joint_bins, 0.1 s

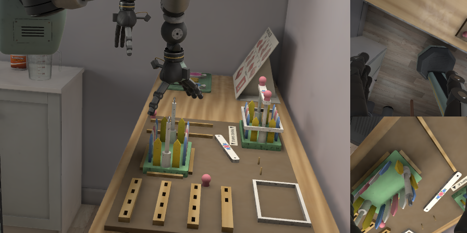R joints 109 25 -120 117 -60 1 147, 460 -92 154, 7 4 -100, 84 53 9, 126, tips 0 -98 129, 23 101 130, 0 99 132, -23 102 129. L joints 144 74 -145 120 -81 9 -139, 407 426 228, 0 0 -100, 0 -100 0, 126, tips 0 76 145, 23 -74 147, 0 -74 147, -23 -74 147. Torso joints 804. Base. Camera 21 -1534 631, 28 91 -32, 96 -27 7

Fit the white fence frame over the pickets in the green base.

128 128 128 128 128 128 128 255 128 129 128 128 127 128 128 128 128 128 128 128 128 128 128 128 128 128 128 255 128 128 128 128 128 128 128 128 128 128 128 128 128 128 128 128
